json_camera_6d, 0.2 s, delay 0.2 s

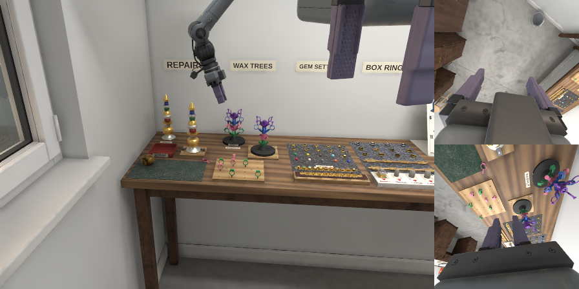R 21 -190 1395, 34 90 27, 24 -36 90, 26. L 148 -64 314, 1 92 39, -25 -38 89, 94. Base. Camera 628, -1 -92 -39
{"right": {"position": [0.021, -0.190, 1.395], "rotation": [-0.908, 0.243, 0.341, 0.243, -0.357, 0.902], "gripper": 0.026}, "left": {"position": [0.148, -0.064, 0.314], "rotation": [-0.968, 0.103, -0.228, -0.250, -0.380, 0.891], "gripper": 0.094}, "base": [0.000, 0.000, 0.000]}

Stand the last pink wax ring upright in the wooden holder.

{"right": {"position": [0.002, -0.164, 1.360], "rotation": [-0.828, 0.221, 0.516, 0.444, -0.304, 0.843], "gripper": 0.026}, "left": {"position": [0.148, -0.064, 0.315], "rotation": [-0.968, 0.104, -0.227, -0.250, -0.381, 0.890], "gripper": 0.094}, "base": [0.000, 0.000, 0.000]}
